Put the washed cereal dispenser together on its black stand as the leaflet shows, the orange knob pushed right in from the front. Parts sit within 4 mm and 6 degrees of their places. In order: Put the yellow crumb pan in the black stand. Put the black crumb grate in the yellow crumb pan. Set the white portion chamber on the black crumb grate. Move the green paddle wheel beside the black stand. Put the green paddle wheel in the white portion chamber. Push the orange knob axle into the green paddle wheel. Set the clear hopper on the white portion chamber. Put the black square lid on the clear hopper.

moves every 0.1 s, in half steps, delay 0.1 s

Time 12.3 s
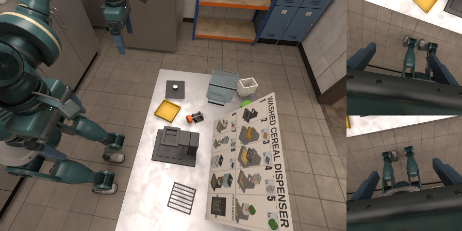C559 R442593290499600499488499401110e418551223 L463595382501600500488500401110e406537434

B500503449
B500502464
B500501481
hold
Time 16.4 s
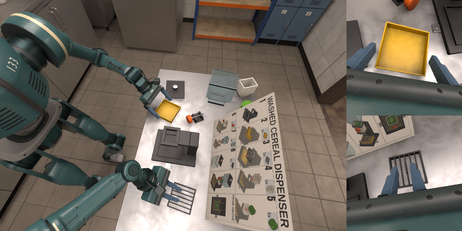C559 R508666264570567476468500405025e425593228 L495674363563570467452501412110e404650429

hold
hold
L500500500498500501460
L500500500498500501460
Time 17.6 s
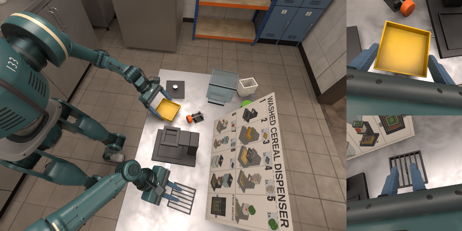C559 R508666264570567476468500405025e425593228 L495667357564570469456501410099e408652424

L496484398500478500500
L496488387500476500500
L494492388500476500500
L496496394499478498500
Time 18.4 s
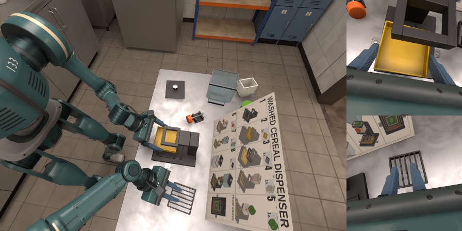C559 R508666264570567476468500405025e425593228 L495665318570571489483501401099e419662381

L527518487498498501500
L518512497
hold
hold
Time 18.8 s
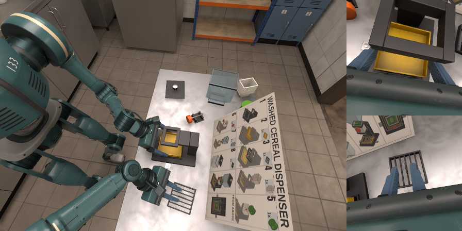C559 R508666264570567476468500405025e425593228 L500668315570571490485500401099e421661377

hold
hold
R507520497 L500502500
R512538493498500501500 L501504502
R514542492 L501510502
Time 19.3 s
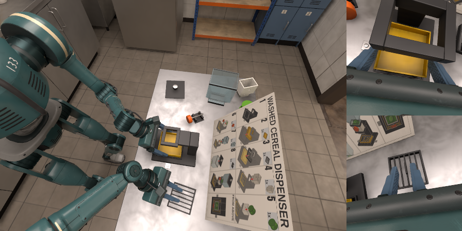C559 R509670263570568476468499405025e426595230 L499668315570571490485500401099e421661377

R513532495 L500514500
R507518497 L499514498499502498500
R502506499 L500510500
hold
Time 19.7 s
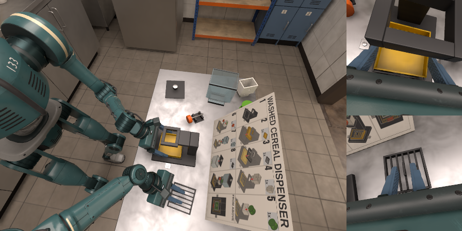C559 R511674263570568476468499405025e426598231 L500671315570570489484500401099e420661378

L500502500
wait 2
R500500500500500500476 L500502500500500500511
hold
L500500500
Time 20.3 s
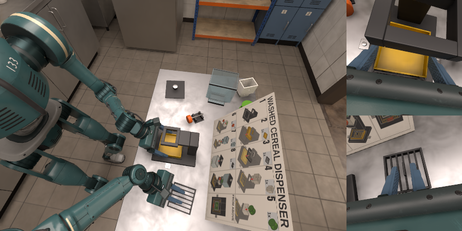C559 R511674263570567476468499405024e426598231 L500671315570570488484500401103e420661378

hold
hold
hold
R500494500 L490490502
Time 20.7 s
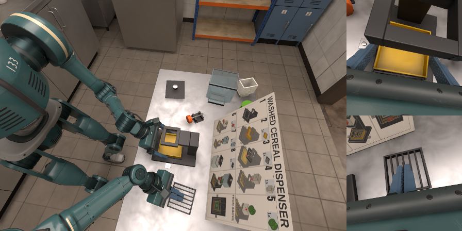C559 R511674263570567476468499405003e426598231 L500671315570570489484500401110e420661378

R500486500 L474472504
R498474501 L464456512500502500500
R496466506 L465444525500504500500
R488464520500498500500 L475432546501510502500e513496533
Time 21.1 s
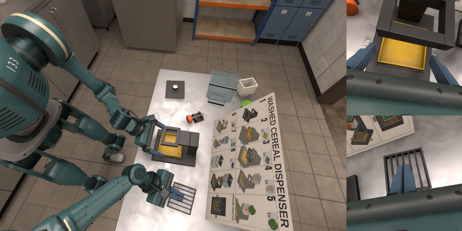C559 R511670263570567476468499405003e426595230 L494664317570570488483499401110e418662380

R479466539500496500500 L494424571501518504500e528488554
R468476554500494500500 L513420585501522502500e535480561
R459482570500494500500 L527420590501524502500e539472564
R453488581500494500500 L539422588501524502500
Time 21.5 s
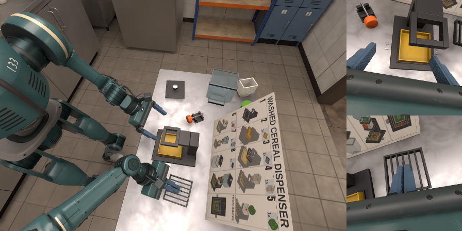C559 R505664272571567478471499404003e427592231 L493648333567571479470499405110e425658392

R447490594500492500500 L550422583500526500500
R448492602500490500500 L559426578500526500500
R455492608500490500500 L566426573499524498500
R469492607500492500500 L567430566499522498500
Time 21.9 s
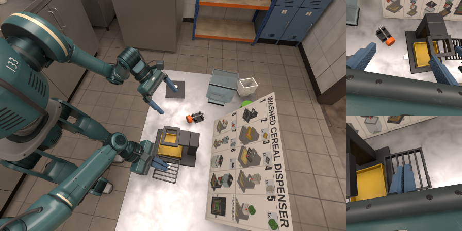C559 R495662290572567482477499403003e430592237 L503633349562572468454500411110e433651401

R485494597500492500500 L564438558499520498500
R503498577500494500500 L556448549499518498500
R518506555501496502500 L543458539499514498500
R526514533501496502500 L527472526499508498500
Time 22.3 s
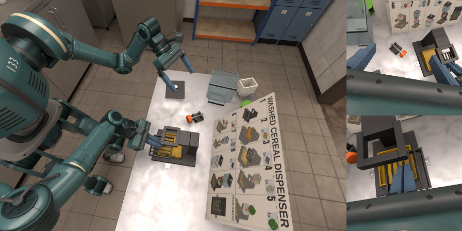C559 R492660311573567486482499402003e435593252 L516619362556571457440500420110e443639407

R530518512 L513488510
R525516499
hold
hold
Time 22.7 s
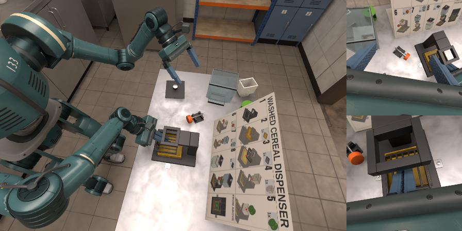C559 R498664315572568487484499401003e436596257 L520616365555570455437500422110e446636408

hold
hold
R506502498
R512504497
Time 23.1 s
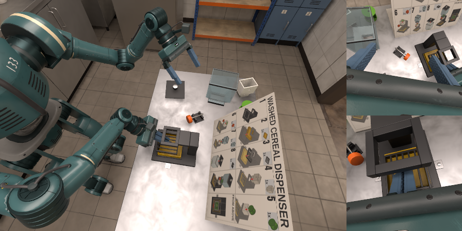C559 R498664315573568488484499401003e436596257 L520616365556570455437500422110e446636408

R513506499499500498500
R510508498
R506516500
R502522499
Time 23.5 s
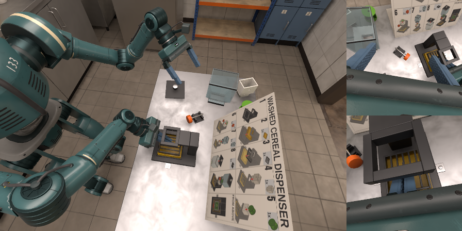C559 R501666314573567487484499401003e436598258 L520616365556570455437500422110e446636408

R500524500
R500518500
R500510500
hold
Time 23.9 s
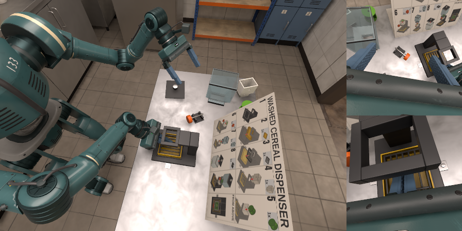C559 R501670314573567487484499401003e436600258 L520616365555570455437500422110e446636408

R500502500
hold
R500502500500500500517
R498502501
R498500501
R498496501
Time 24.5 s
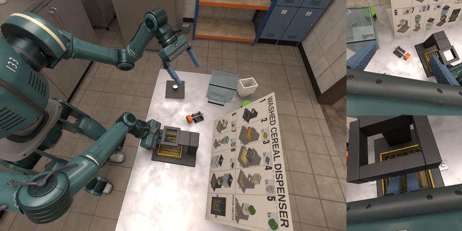C559 R501670314573567487484499401015e436600258 L520616365555570455437500422110e446636408

R496494501
R484484502
R468468502
R451450500
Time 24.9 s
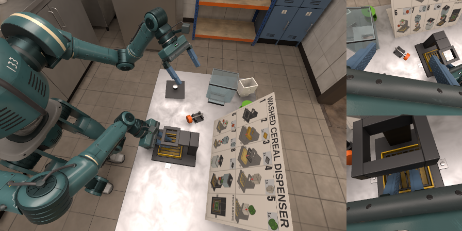C559 R499669314573567487484499401020e436599258 L520616365555570455437500422110e446636408

R443438493
R450434471
R465432445
R479430420
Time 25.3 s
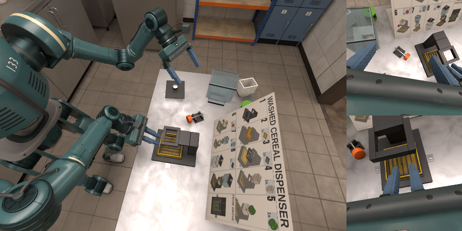C559 R487654310573567488484499401020e434587247 L520616365555570455437500422110e446636408

R488430406
R493428402
R496426398
R498428402
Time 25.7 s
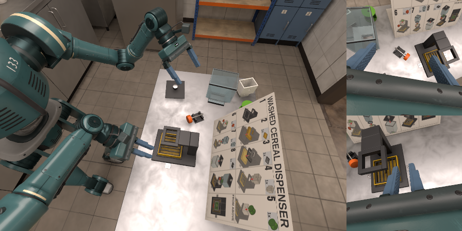C559 R484639290573567488484499401020e422576226 L520616365555570455437500422110e446636408

R498426402
R499432410
R498440419
R498452436e445480464
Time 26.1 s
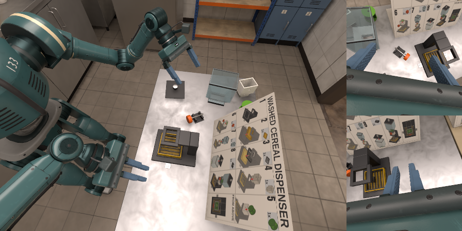C559 R484623270573567488484500401020e406570211 L520616365555570455437500422110e446636408

R500464452e458484476
R500482474
hold
hold
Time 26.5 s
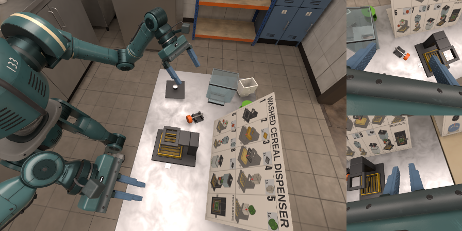C559 R483617261573567488484499401020e400568208 L520616365556570455437500422110e446636408

hold
R500500500 B500501499
B499503496
B498507490
B497510484
